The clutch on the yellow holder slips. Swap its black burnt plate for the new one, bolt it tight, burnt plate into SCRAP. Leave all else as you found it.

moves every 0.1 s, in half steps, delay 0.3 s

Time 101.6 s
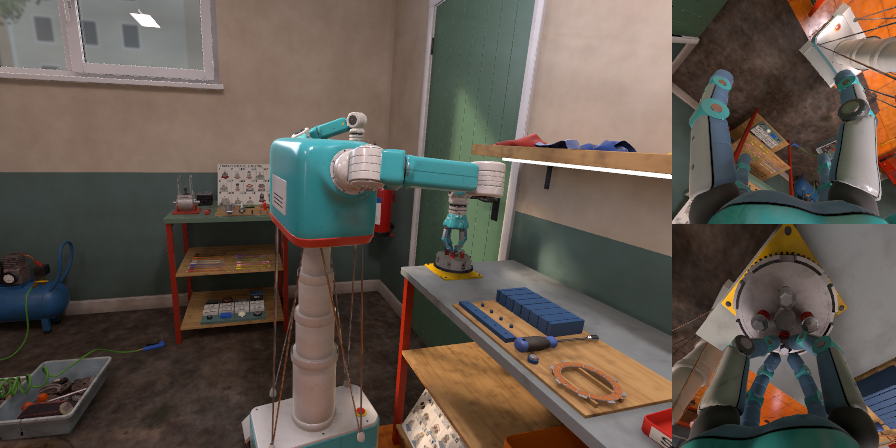C514 R611595550500600500506500400016t500485623i515500623m500515623r485500623e602526481 L526538646501600500537499407126t500573623i573500623m500427623r427500623e465508679

R498496499500600500500
R498498501500600500500
R500498500500600500500
R499498498500600500500
R499498498500600500500
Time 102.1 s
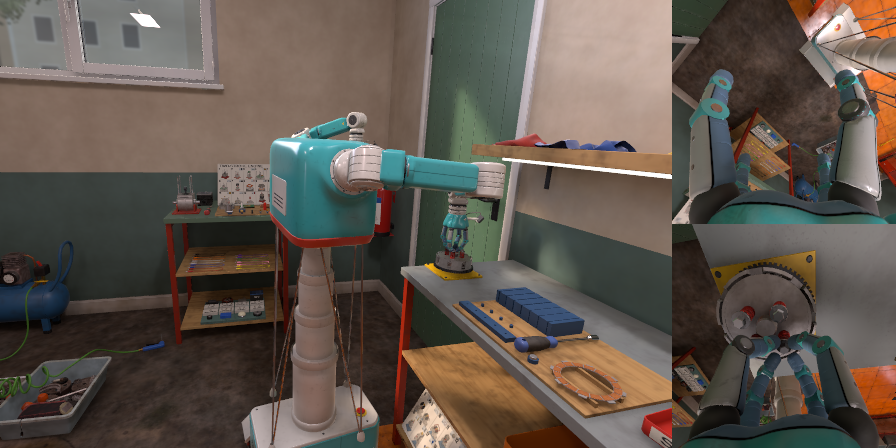C514 R611596550500600500422500437016t500485623i515500623m500515623r485500623e602527480 L526538646501600500537499407126t500573623i573500623m500427623r427500623e465508679

R498498499500592500500
R498496501500558500500
hold
hold
hold
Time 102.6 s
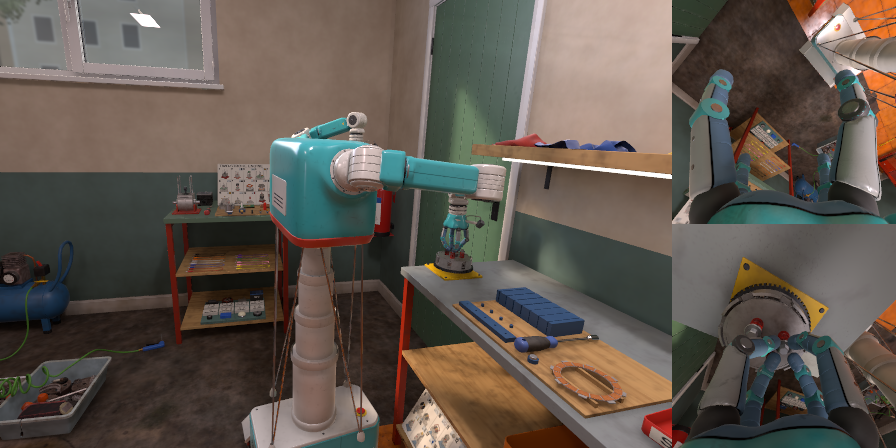C514 R611596550500600500401500514016t500485623i515500623m500515623r485500623e602528480 L526538646501600500537499407126t500573623i573500623m500427623r427500623e465508679

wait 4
R498502501t500501500m500499500r501500500
R498504501500494500500t500509496i487500494m500487494r513500494
R498502499500458500500t500503500i498500500m500497500r503500500
R498500499499420498500t500505498i494500497m500494497r506500497
R498500501499404498500t500504498i494500497m500495497r505500497
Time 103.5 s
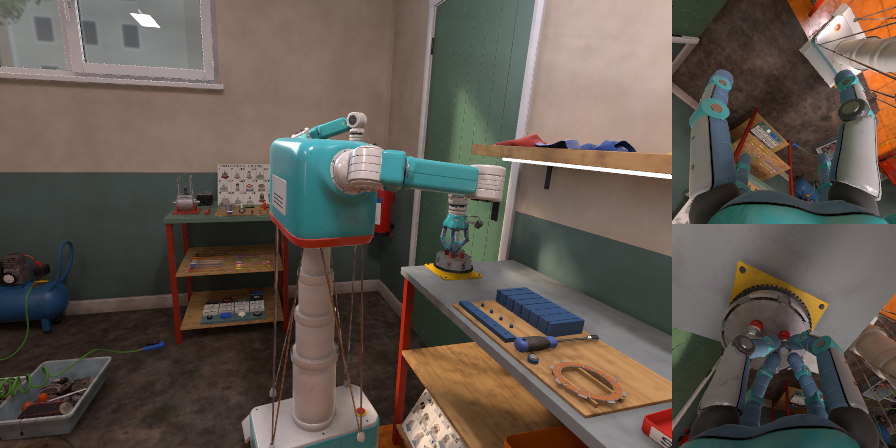C514 R611596550500600500401500513012t500487623i513500622m500512622r488500622e602529480 L526538646501600500537499407126t500573623i573500623m500427623r427500623e465508679

R500500500500400500500t500507497i491500496m500491496r508500496
R500500500501398502500i490500495m500491495r509500495
R500500500500398500500t500507497i488500495m500489495r511500495
R500500500500398500500t500508496i487500494m500488494r512500494
R500502500500398500500t500508495i486500493m500487493r513500493
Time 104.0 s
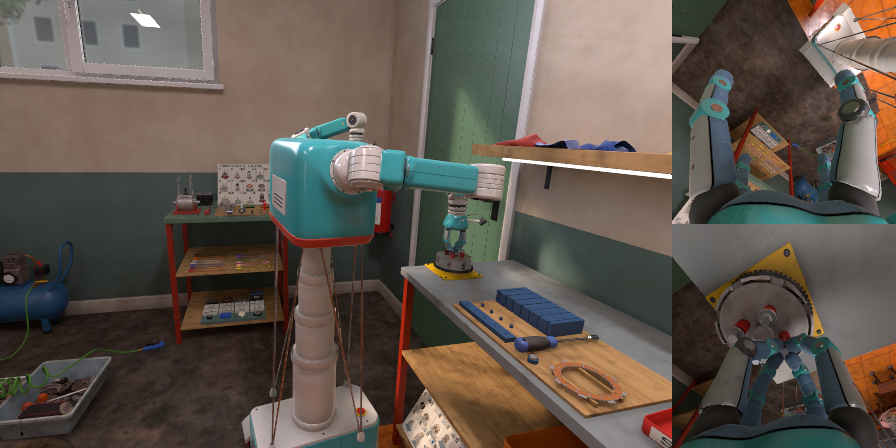C514 R611596550500600500426500433007t500490622i512500622m500511622r490500621e602528481 L525538645501600500537499407126t500573623i573500623m500427623r427500623e465508679

R500502500502400499500t500509494i485500491m500486491r514500491
R500502500502400499500t500510494i484500490m500484490r515500490
R501502502500398500500t500511494i482500490m500483490r516500490
R499502502500398500500t500511493i481500489m500482489r518500489
R499502502501400502500t500512493i480500488m500481488r519500488
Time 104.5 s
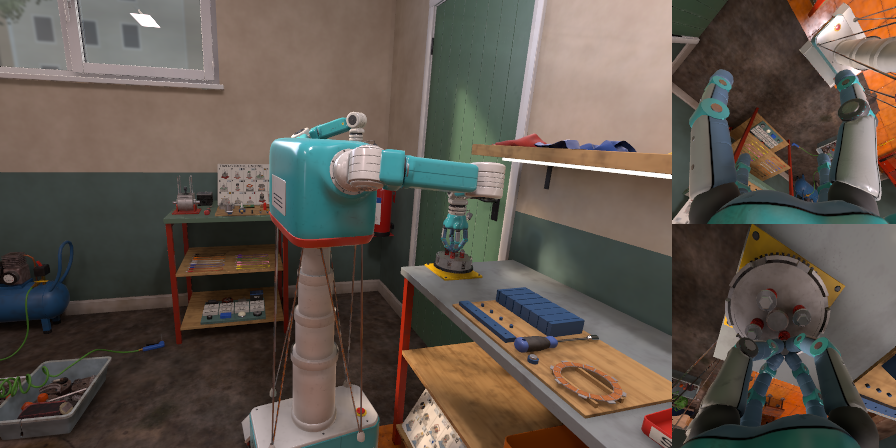C514 R611596550500600500512500401007t500490622i512500622m500511622r490500622e602527480 L525538645501600500537499407126t500573623i573500623m500427623r427500623e465508679

R499502502501398502500t500513492i479500487m500480487r520500487
R499502502500398500500i478500486m500479486r521500486
R499502502500398500500t500514491i477500485m500478485r522500485
R499502502501398502500t500515490i476500484m500477484r523500484
R498502501501400502500t500516489i475500482m500476482r524500482
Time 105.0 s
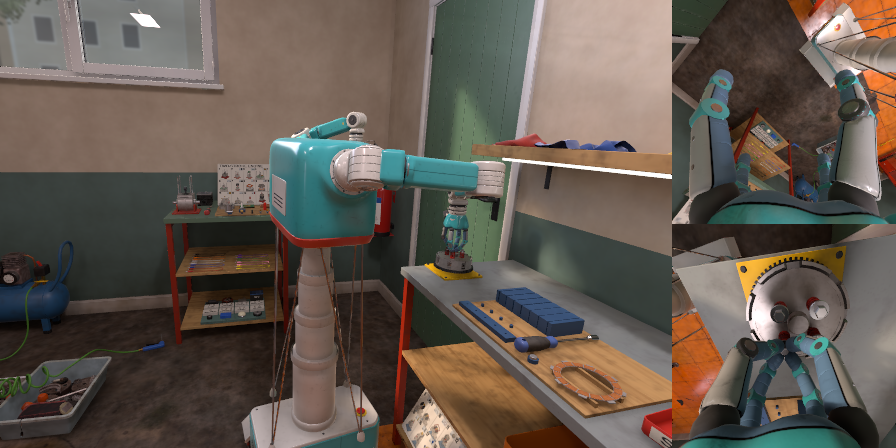C514 R611596550500600499588499452006t500491622i512500622m500511622r490500622e602526481 L525538645501600500537499407126t500573623i573500623m500427623r427500623e465508679

R498502501501400502500
R496502501500398500500t500517488i473500480m500474480r526500480
R496502501500398500500
R498502501500398500500t500518487i471500478m500472478r528500478
R498502501500398500500t500519486i470500477m500471477r529500477
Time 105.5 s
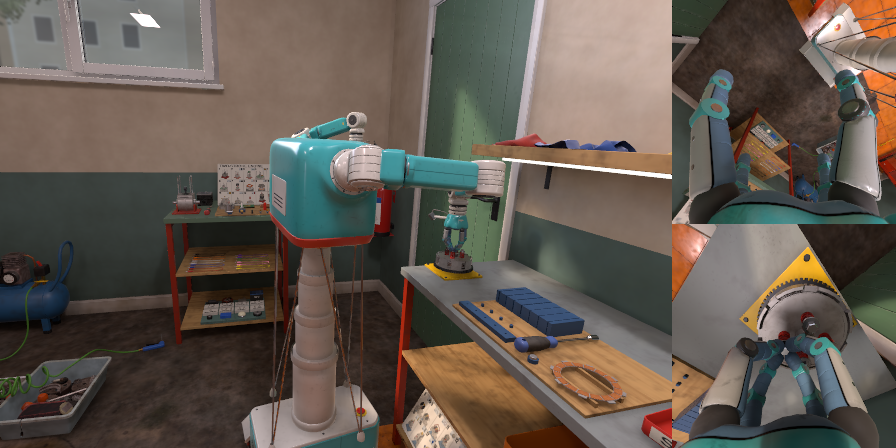C514 R611596550500600500589500545006t500491621i512500622m500510622r490500622e602526481 L526538645501600500537499407126t500573623i573500623m500427623r427500623e465508679

R496502501500406500500t500520486i469500476m500470476r529500476
R496502501498442501500t500520485i469500475m500470475r530500475
hold
R498502501500496500500
hold
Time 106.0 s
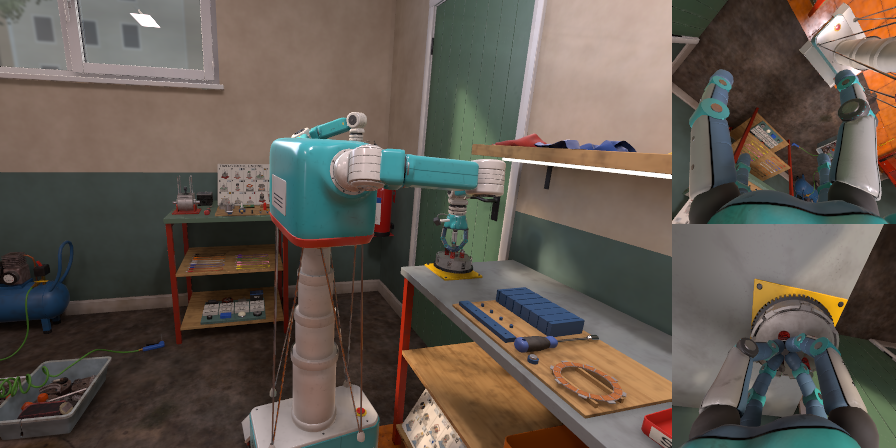C514 R611596550500600500527500596006t500491621i512500622m500510622r490500622e602525481 L526538645501600500537499407126t500573623i573500623m500427623r427500623e465508679

hold
R498500501
Rt500515490i475500483m500476483r523500483
R498498501t500504498i490500495m500491495r509500495
R498496501t500495502i502500501m500503501r497500501
Rt500494502i503500501m500505501r495500501
Rt500494501i504500501r494500501
Rr496500501
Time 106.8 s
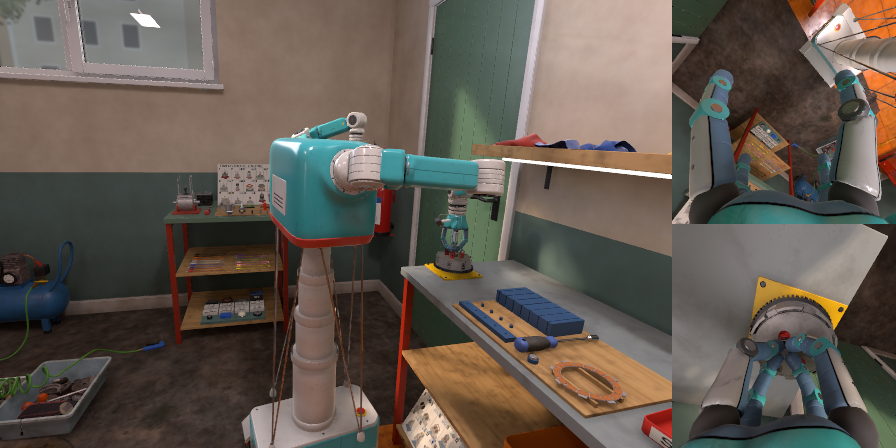C514 R611596550500600500526500597007t500490622i512500622m500511622r490500622e602525481 L526538645501600500537499407126t500573623i573500623m500427623r427500623e465508679

Rt500499500i501500500
R498496499500502500500t500501500
R498488499500508500500m500499500r501500500
R498480501500518500500
R499482502500540500500
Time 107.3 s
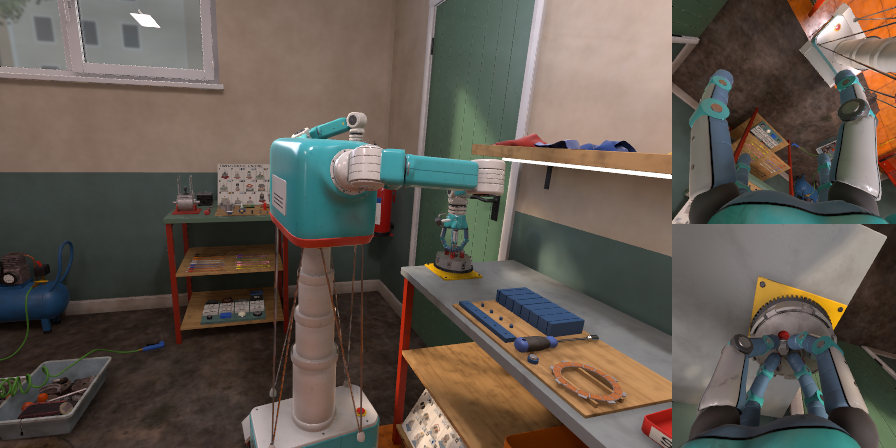C514 R611596550500600500527500596018t500484623i515500623m500515623r485500623e602525481 L526538646501600500537499407126t500573623i573500623m500427623r427500623e465508679

R499486502500562500500e500488506
R497490503500582500500
R497494505500596500500
R497498505500602500500
R497498505500602500500
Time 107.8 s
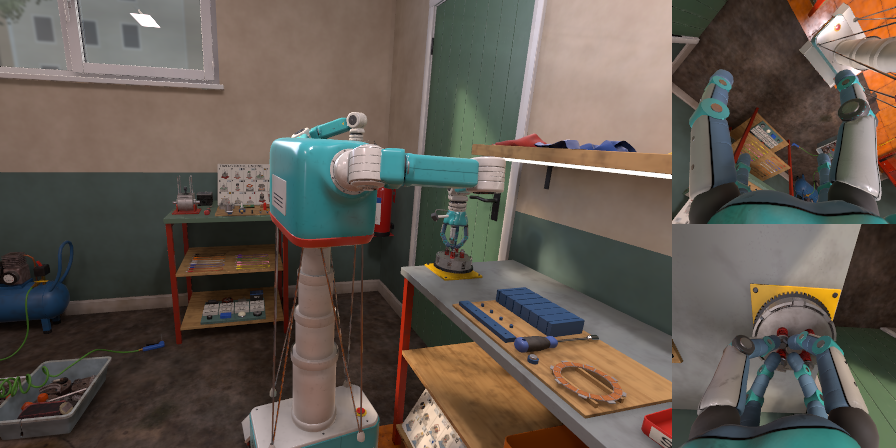C514 R611592551500600500567500574016t500485623i515500623m500514623r486500623e602522482 L526538646501600500537499407126t500573623i573500623m500427623r427500623e465507679

R497498505500604500500
R497498505500604500500
R497498505500604500500
R497498505500604500500
R497498505500604500500
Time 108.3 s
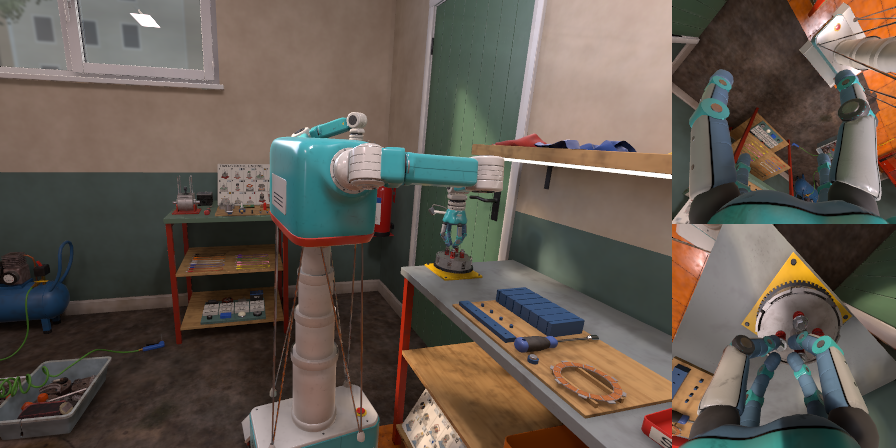C514 R611592552500600500600500495015t500485623i515500623m500514623r486500623e602523483 L526538646501600500537499407126t500573623i573500623m500427623r427500623e465507679

R497498505499604498500
R497496505499604498500
R497496505502604499500
R497498505502604499500e501496502
R497498505500604500500
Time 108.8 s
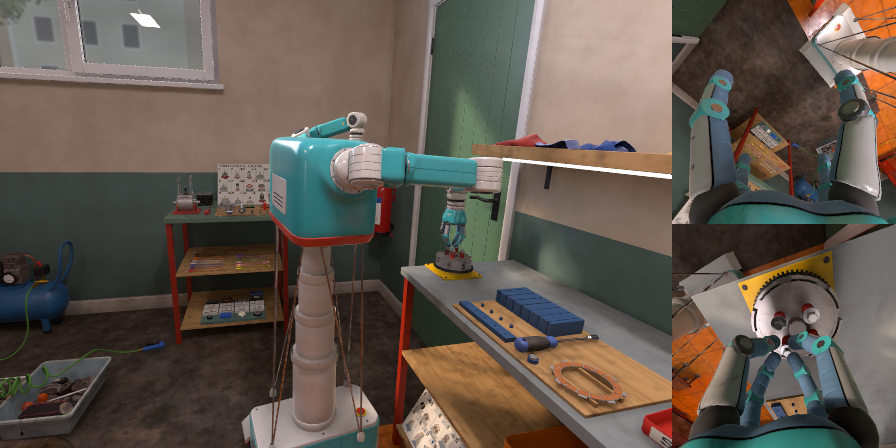C514 R610592554500600500550500413015t500485623i515500623m500514623r486500623e601524484 L526538646501600500537499407126t500573623i573500623m500427623r427500623e465507679

R497496505500604500500
R497494505500604500500
R497498505500604500500
R497498505500604500500
R497498505500604500500
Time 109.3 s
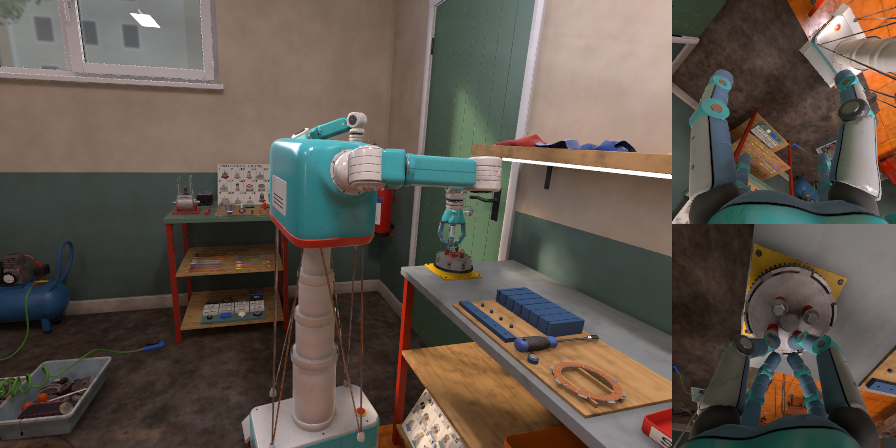C514 R610592556500600500455500411015t500485623i515500623m500514623r486500623e601524486 L526538646501600500537499407126t500573623i573500623m500427623r427500623e465508679

R497498505500604500500
R497498505500604500500
R497496505500604500500
R495496506500606500500
R497498505500606500500
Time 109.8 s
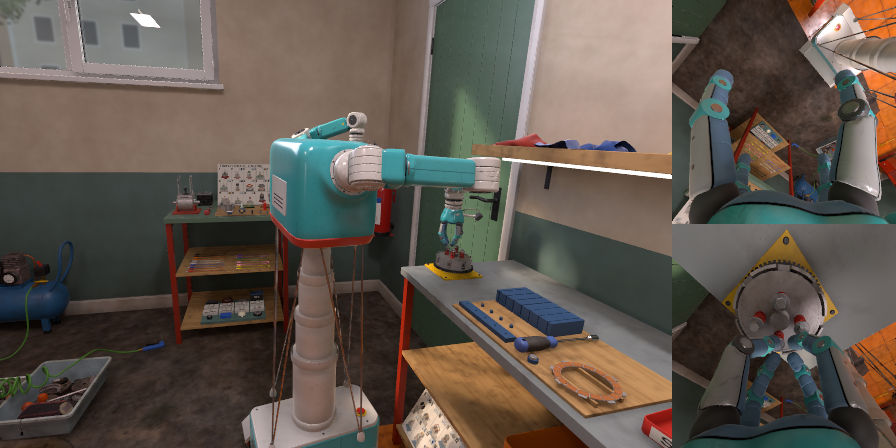C514 R609592557500600500400500499015t500485623i515500623m500514623r486500623e601524487 L526538645501600500537499407126t500573623i573500623m500427623r427500623e465508679

R497498505500602500500
R497498505500600500500
R497504505500586500500
R497510503500568500500
R498514501500544500500e498504509
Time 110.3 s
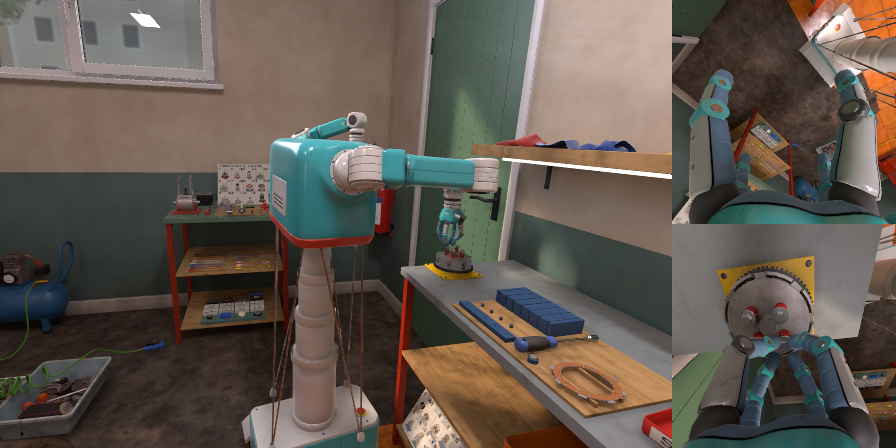C514 R609592559500600500436500577015t500485623i515500623m500514623r486500623e601525489 L526538646501600500537499407126t500573623i573500623m500427623r427500623e465508679

R498516501500524500500
R498510501
R498502499500502500500
R499498498
hold
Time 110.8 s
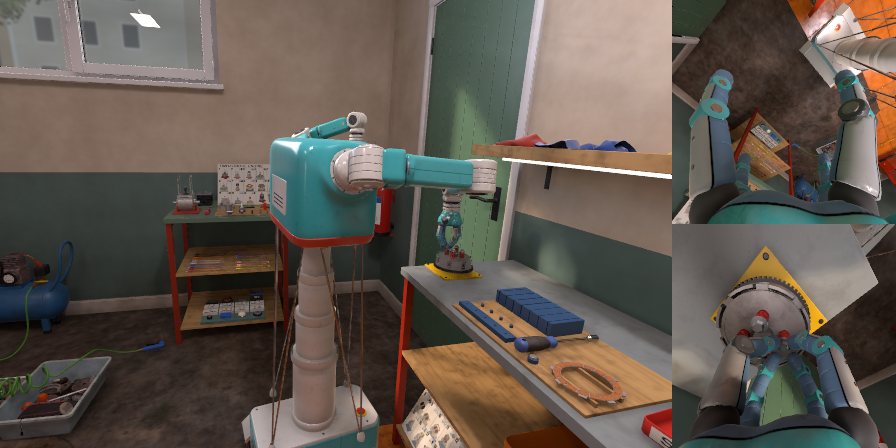C514 R609596560500600500478500597015t500485623i515500623m500514623r486500623e600526490 L526538646501600500537499407126t500573623i573500623m500427623r427500623e465507679

Rt500504500i496500500m500496500r503500500
R500500500t500504498i494500497m500494497r506500497
R498504501500492500500t500515492i479500488m500479488r521500488
R498504501500454500500t500503499i496500498m500495498r505500498
R498500499500414500500t500512493i481500488m500481488r519500488
R498500499500394500500t500522484i468500474m500468474r532500474
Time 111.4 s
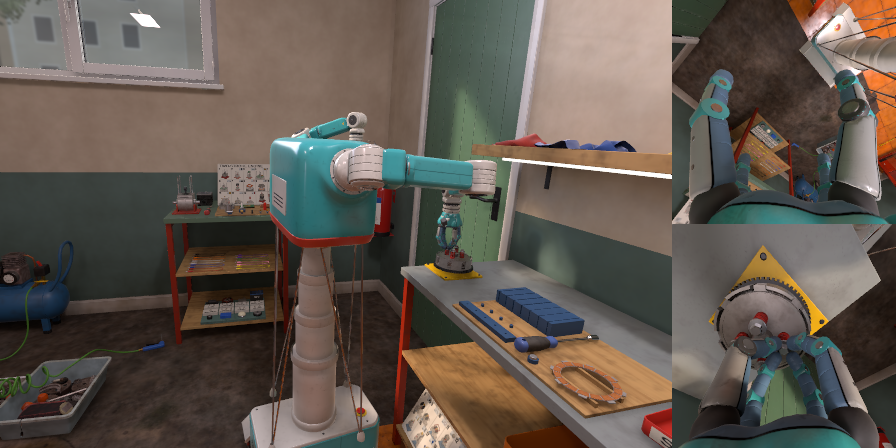C514 R609597560500600500477500597008t500489622i511500622m500511622r489500622e600527490 L526538646501600500537499407126t500573623i573500623m500427623r427500623e465507679

R498502499500390500500t500527479i464500466m500464465r537500465
R499500498500390500500t500525480i464500468m500465467r536500467
R499500498500390500500t500524481i465500469m500465468r535500468
R500500500499390498500i466500470m500466469r535500469
R500500500499390498500t500523482m500466470r534500470
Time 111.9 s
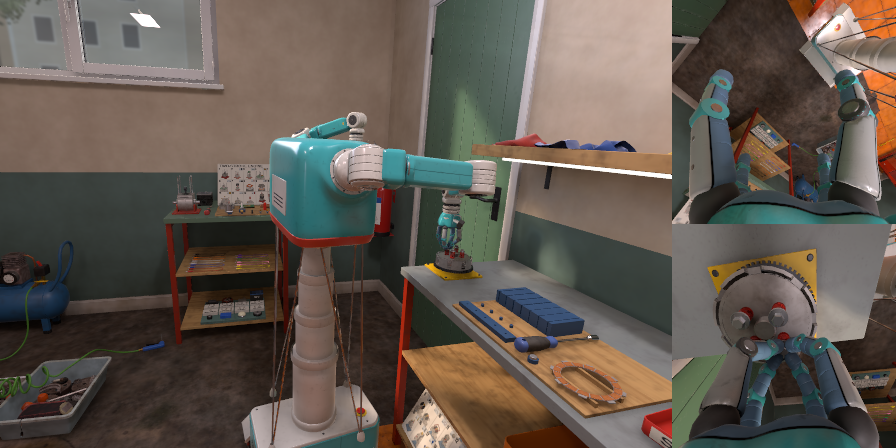C514 R609597560500600500412500547006t500491621i511500622m500510622r489500622e600527490 L525538645501600500537499407126t500573623i573500623m500427623r427500623e465507679

R500500500500390500500i467500471m500467470
R500502500500390500500t500523483i467500472m500467471r533500471
R500502500499390498500
R498502501501390498500
R498502501502390499500
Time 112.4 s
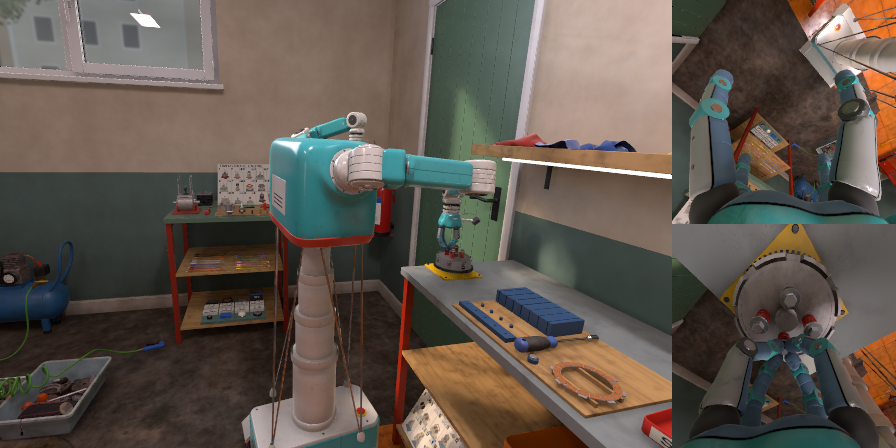C514 R609597559499600500414499448006t500491621i511500622m500510622r489500622e600526490 L525538645501600500537499407126t500573623i573500623m500427623r427500623e465507679

R500502500500390500500
R499502502500390500500t500522484i468500473m500468472r533500472
R498502501500390500500
R498502501502388501500
R498502501502390501500
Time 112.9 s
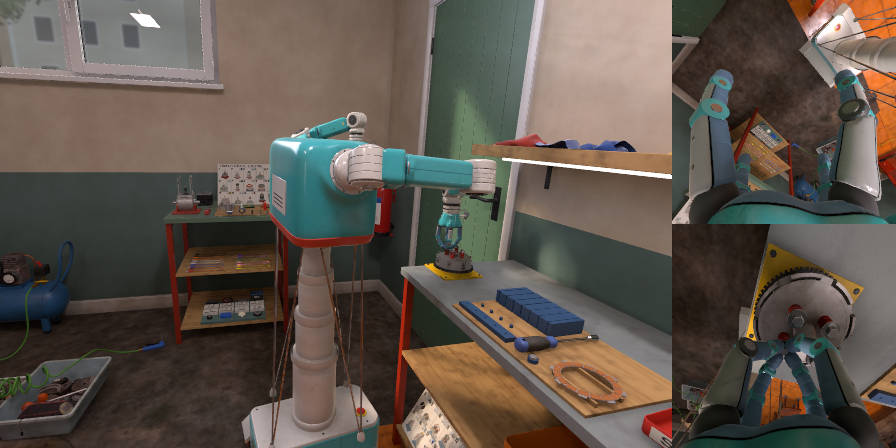C514 R609597559500600499500499400006t500491621i511500622m500510622r489500622e600526490 L525538645501600500537499407126t500573623i573500623m500427623r427500623e465507679

R498502501500390500500
R496502501500390500500
R496502501501390502500
R496502501501390502500
R496502501501390502500
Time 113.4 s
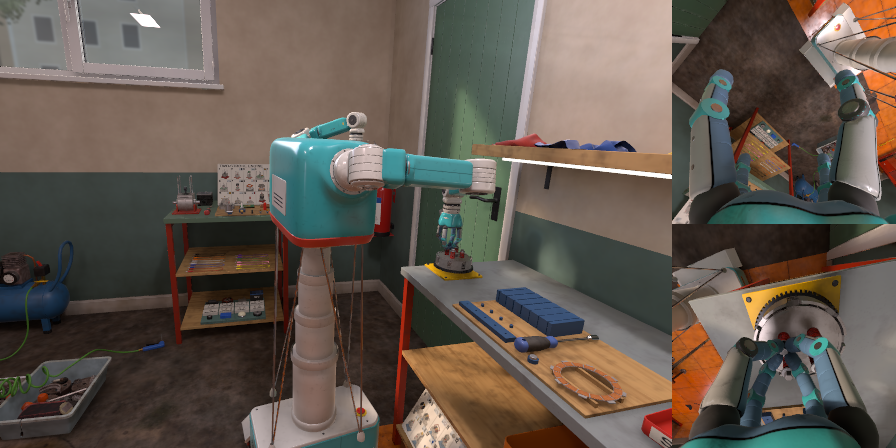C514 R609597559500600499587499450006t500491621i511500622m500510622r489500622e600526491 L525538645501600500537499407126t500573623i573500623m500427623r427500623e465507679

R496502501501390502500
R496502499501390502500
R496502499501390502500
R496502499500390500500
R498502499500398500500
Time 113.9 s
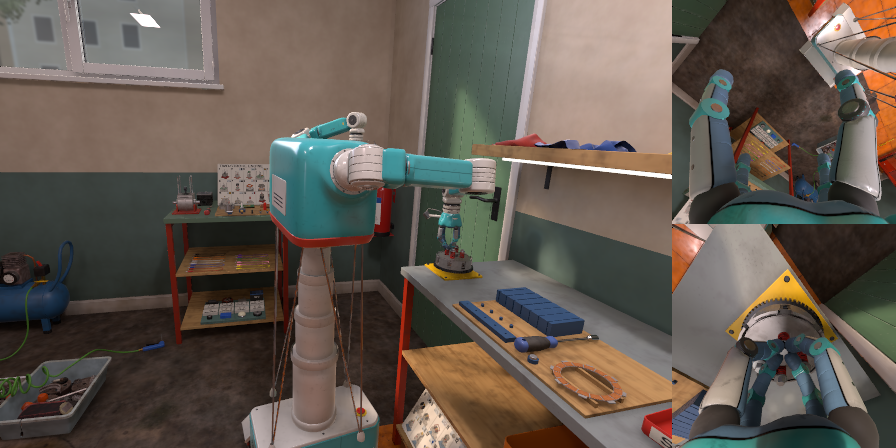C514 R609597559500600500582500557006t500491621i511500622m500510622r489500622e600526490 L526538645501600500537499407126t500573623i573500623m500427623r427500623e465507679

R498502499499436502500
R498502499499476502500
hold
hold
R498500499i468500474m500468473r532500473
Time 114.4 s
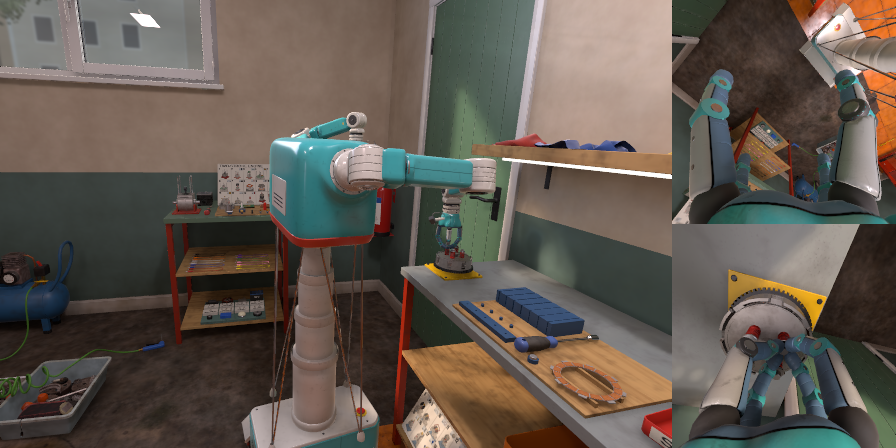C514 R609597560500600500527500596006t500491621i511500622m500510622r489500622e600525490 L525538646501600500537499407126t500573623i573500623m500427623r427500623e465507679

R498498499t500516489i475500482m500475481r525500481
R498496499t500505497i490500494m500490494r510500494
R498494499500508500500t500496502i502500501m500503501r498500501
R498494499500546500500t500494502i504500501m500505501r496500501
R498494501500586500500i505500501m500506501r495500501
R498496501500604500500m500504501
R498498501500608500500i501500500m500501500r499500500
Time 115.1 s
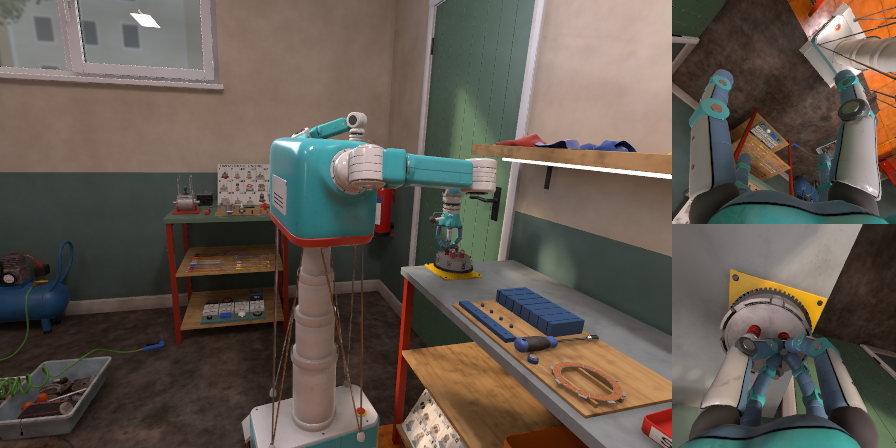C514 R609596559500600500540500592011t500487623i512500622m500512622r488500623e600525490 L526538646501600500537499407126t500573623i573500623m500427623r427500623e465507679

R499498498500610500500t500501500
R499496498500608500500t500501500
R499496498500608500500e501494502
R498498501500608500500
R498498501500610500500
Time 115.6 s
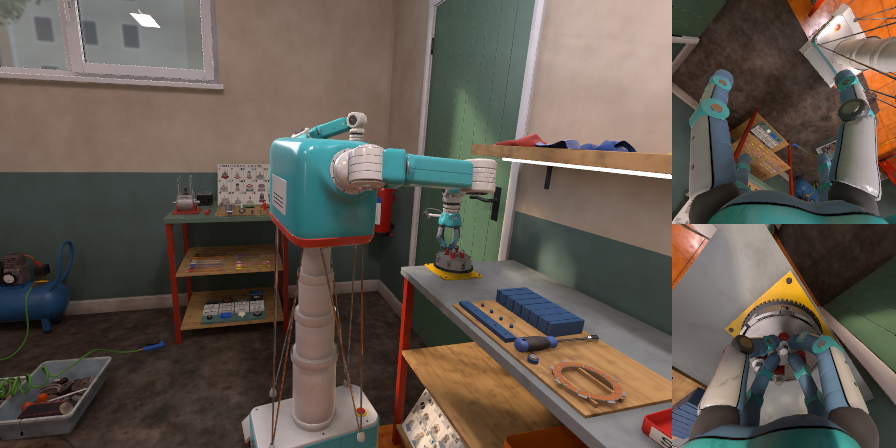C514 R609596559500600500599500514016t500485623i515500623m500515623r485500623e600526490 L526538646501600500537499407126t500573623i573500623m500427623r427500623e465507679

R498498499500610500500
R499496498500608500500
R500496500500608500500
R498498501499608498500
R498498501499608498500
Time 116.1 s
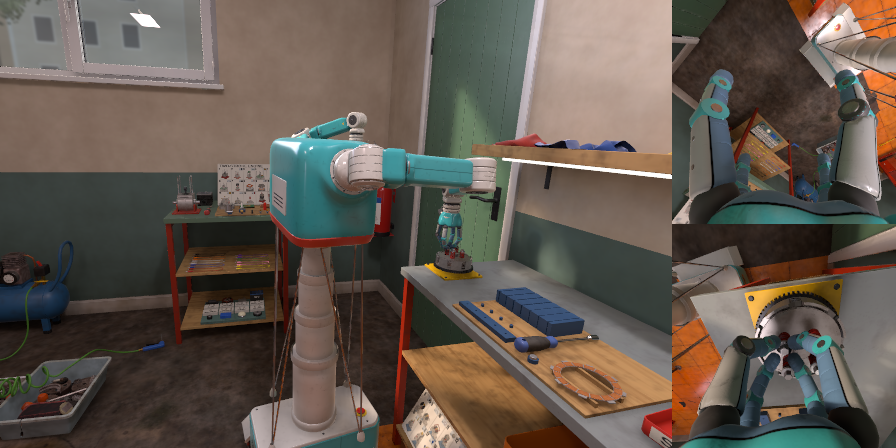C514 R609596559499600500554500416016t500486623i515500623m500515623r485500623e600525490 L526538646501600500537499407126t500573623i573500623m500427623r427500623e465508679

R498496499500608500500
R499496498500608500500
R499498498500608500500
R498498501500608500500
R498498501500610500500
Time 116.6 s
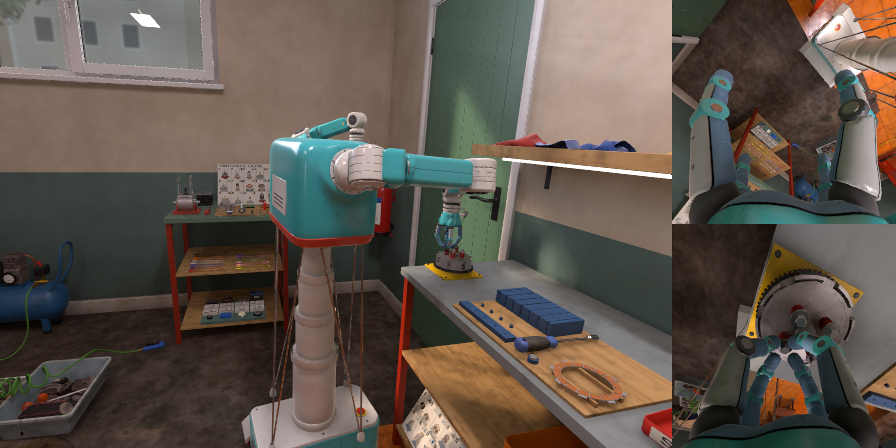C514 R609596559500600500465500406016t500486623i515500623m500515623r485500623e600525490 L526538646501600500537499407126t500573623i573500623m500427623r427500623e465508679

R498498501499610498500
R499498498499608498500
R498496499500608500500
R498496499500608500500
R500498500500608500500e500494500
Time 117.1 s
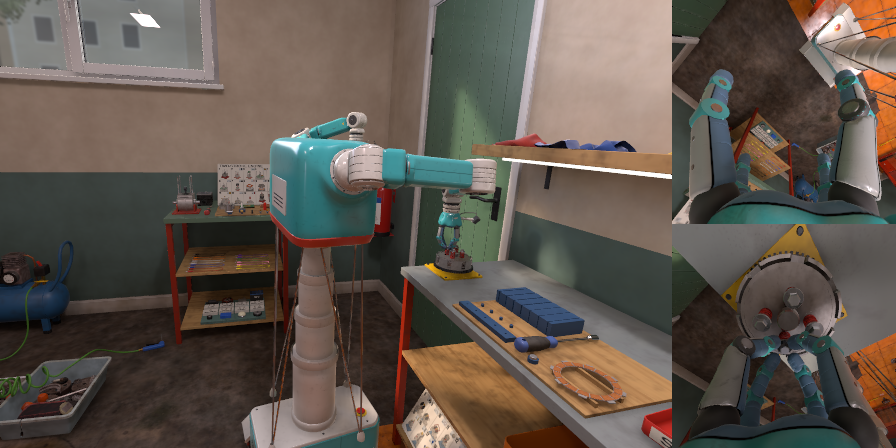C514 R609596560500600500402500483016t500486623i515500623m500515623r485500623e600526490 L526538646501600500537499407126t500573623i573500623m500427623r427500623e465508679

R500498500500608500500
R500496500500610500500
R498496501500608500500
R498498499500600500500
R498498499500562500500
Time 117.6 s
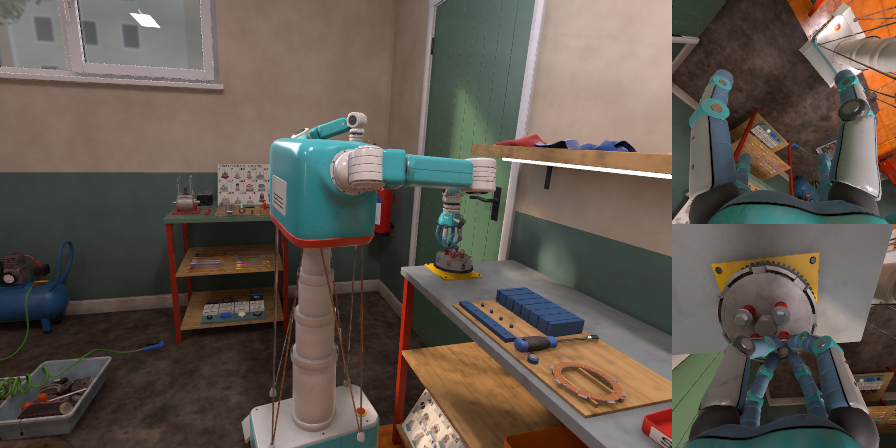C514 R609596560500600500435500576016t500486623i515500623m500515623r485500623e600525490 L526538646501600500537499407126t500573623i573500623m500427623r427500623e465508679

R499498498500522500500
hold
hold
R498500501t500504500i497500500m500496500r504500500
R498504501500492500500i496500500
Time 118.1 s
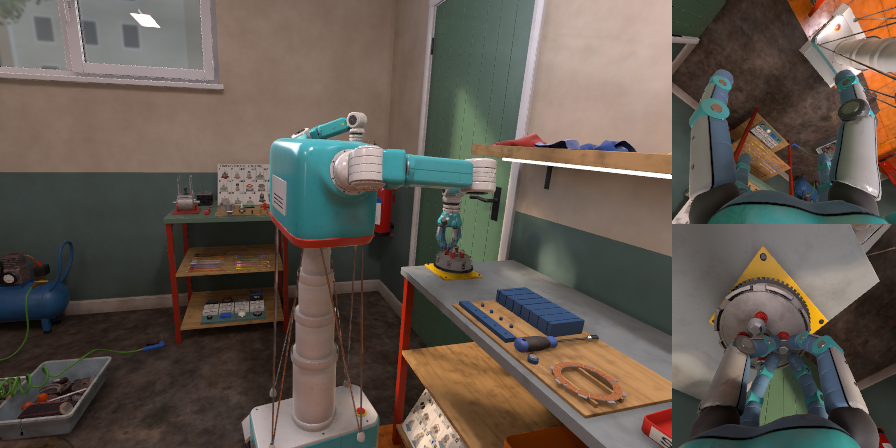C514 R609596559500600500478500598016t500486623i515500623m500515623r485500623e600525490 L526538646501600500537499407126t500573623i573500623m500427623r427500623e465508679

R498504501500454500500t500504498i495500498m500495498r505500498
R498500501502414499500t500505497i493500496m500493496r508500496
R498500501502394499500t500506497i492500497m500492496r509500496
R498500499500390500500t500506498i492500497
R498500499500390500500t500507497i491500496m500492496r509500496
R500502500500390500500t500508496i490500494m500490495r511500494
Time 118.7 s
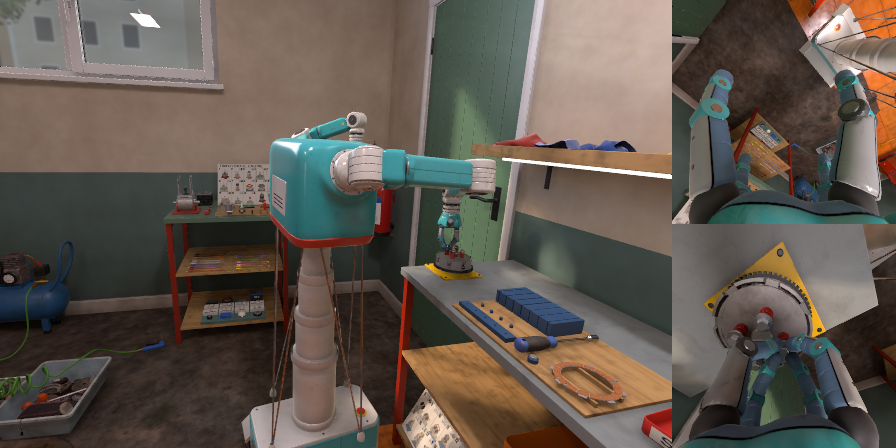C514 R609597560500600500431500572008t500489622i511500622m500511622r489500622e600526490 L525538645501600500537499407126t500573623i573500623m500427623r427500623e465508679

R500502500500390500500i488500493m500489494r512500493
R498502501500390500500t500509495i487500493m500488493r513500493
R498502501500390500500t500510494i486500492m500486492r514500491
R500502500500390500500t500511494i485500491m500485491r516500491
R500502500500390500500i484500491m500484491r517500490
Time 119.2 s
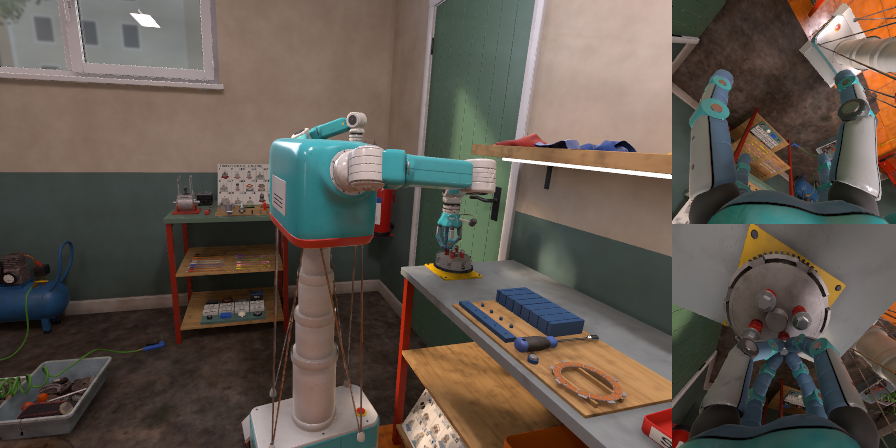C514 R609597559500600500401500487007t500490622i511500622m500510622r489500622e600526490 L525538645501600500537499407126t500573623i573500623m500427623r427500623e465508679

R498502501500390500500t500512493i482500490m500483490r518500489
R498502501500390500500t500513493i481500489m500482489r519500488
R498502501502390499500t500514492i480500488m500481488r520500487
R498502501502390499500t500514491i479500486m500479486r521500486
R498502501500390500500i480500487m500480487r520500487
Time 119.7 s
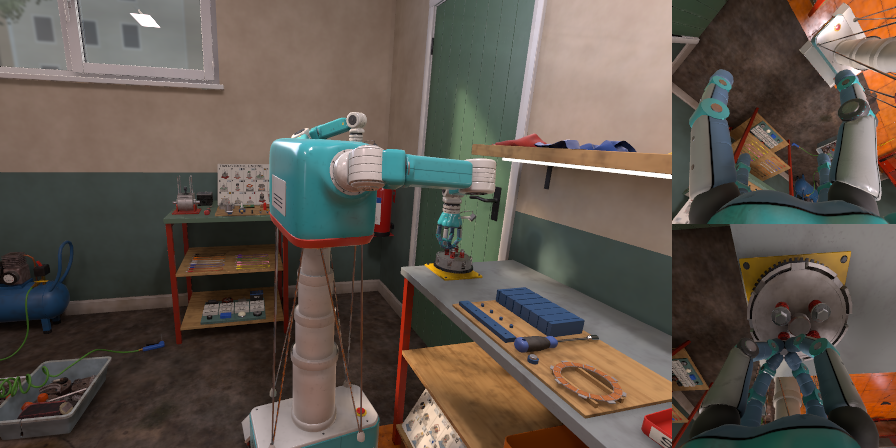C514 R609597559500600499470499405006t500490622i511500622m500510622r489500622e600526491 L525538645501600500537499407126t500573623i573500623m500427623r427500623e465508679

R498502501500390500500t500513492i481500488m500481488r519500488
R498502501501390502500m500482489
R498502501501388502500
R498502501501388502500i482500489
R498502501500390500500
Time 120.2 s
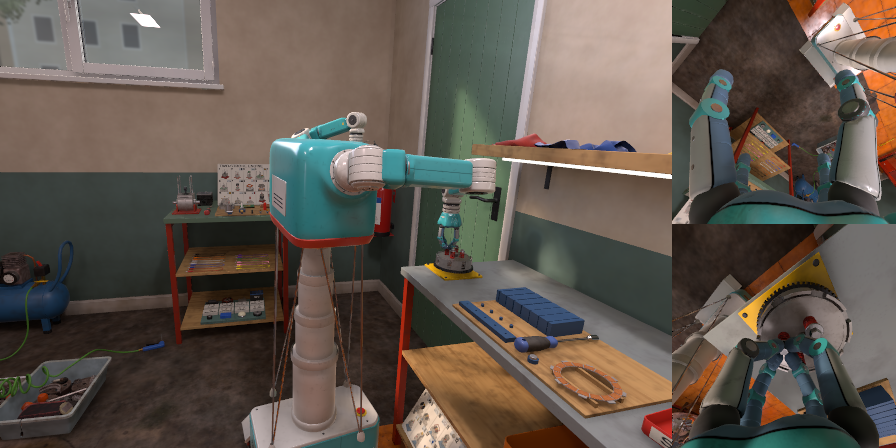C514 R609596559500600499558499419006t500491622i511500622m500510622r489500622e600525490 L525538645501600500537499407126t500573623i573500623m500427623r427500623e465508679

R496502501500390500500
R496502501501390502500
R498502501501390502500
R498502499500390500500
R498502499500390500500
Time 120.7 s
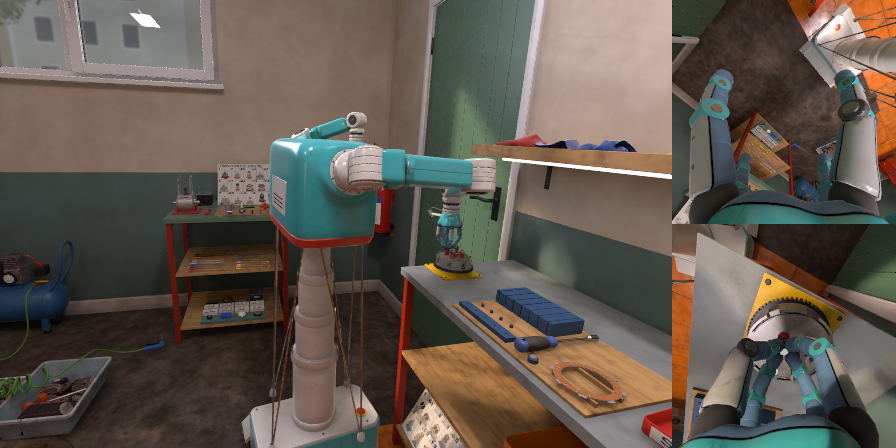C514 R609596559501600500600499509006t500491622i511500622m500510622r489500622e600525490 L525538645501600500537499407126t500573623i573500623m500427623r427500623e465508679

R498502499499390502500
R498502499498398501500
R498504499500436500500
R498504499500476500500
Rt500512493m500483489r518500489
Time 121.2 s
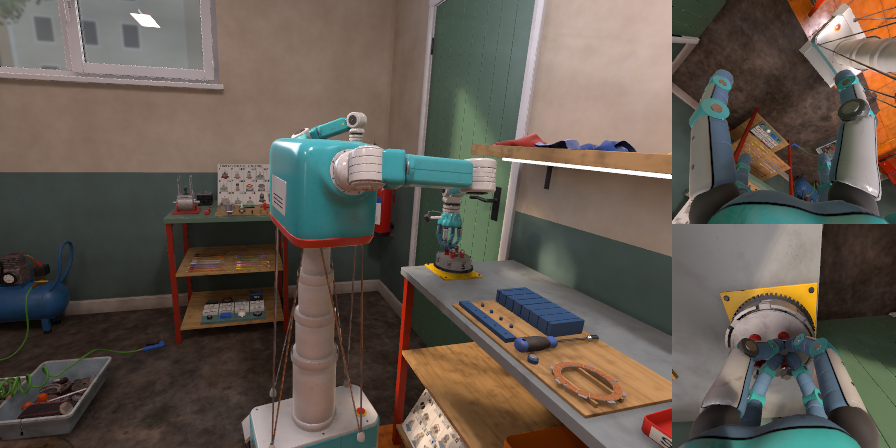C514 R609596560500600500536500593006t500491622i511500622m500510622r489500622e600525490 L526538645501600500537499407126t500573623i573500623m500427623r427500623e465508679

hold
R498502499i483500489
R498500499t500508496i487500493m500488493r513500493
R498498499t500500499i496500498m500497498r504500498
R498496499t500495501i503500501m500503501r497500501
R498494501500508500500t500495501i504500501m500505501r496500501
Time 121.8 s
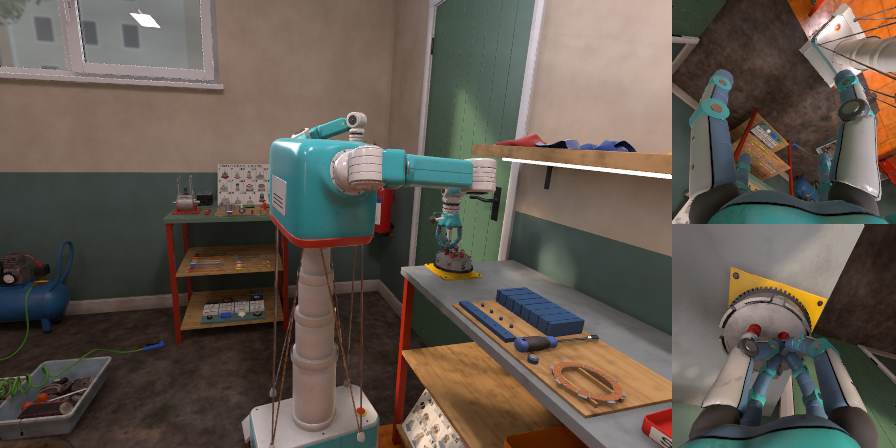C514 R609596560501600500526500597006t500491622i511500622m500510622r489500622e600525490 L526538645501600500537499407126t500573623i573500623m500427623r427500623e465508679

R498494501500546500500t500495501i505500501r495500501
R498496501500586500500t500498500i503500500r497500500
R499498498500604500500i501500500m500501500r499500500e499494504
R499498498500608500500t500501500
R498496501500610500500
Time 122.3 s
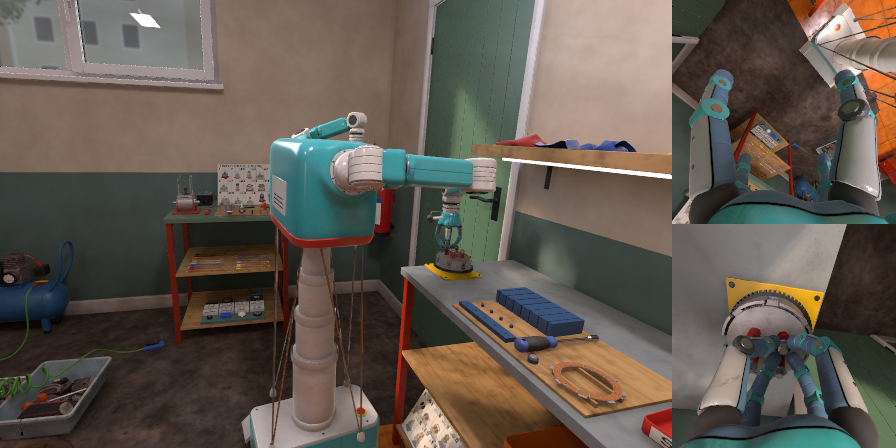C514 R609596560500600500557500582017t500485623i515500623m500515623r485500623e600525490 L526538646501600500537499407126t500573623i573500623m500427623r427500623e465508679

R498498499500610500500
R499496498500608500500
R499498498502608499500
R498498501502610499500
R498496501500608500500
